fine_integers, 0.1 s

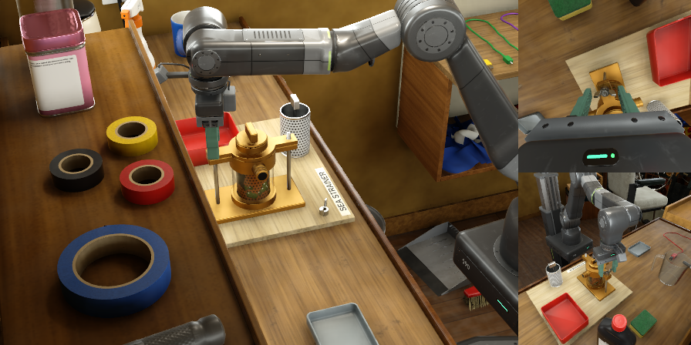R 636 -254 1064, 0 0 -100, -35 -94 0, 48. Base. Camera 1020 999 1959, -28 -75 -59, -93 37 -3
63564,-25422,106383,-30896,5592,31,4836,0,0,0

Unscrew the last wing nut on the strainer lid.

64501,-25772,106920,-30890,5619,34,4836,0,17,-1
